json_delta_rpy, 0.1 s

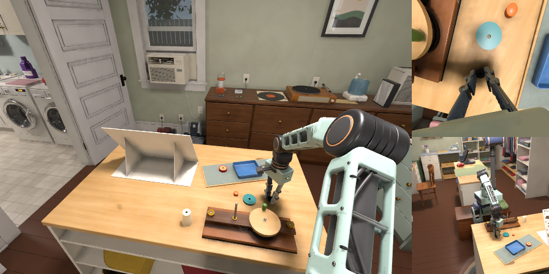R 575 -179 25, 0 1 -100, 91 41 0, 23. Base. Camera 10 131 684, 85 -4 -52, -4 -100 0

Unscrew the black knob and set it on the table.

{"arm": {"position": {"x": -0.7, "y": -0.1, "z": -1.3}, "grip": 0.25}}
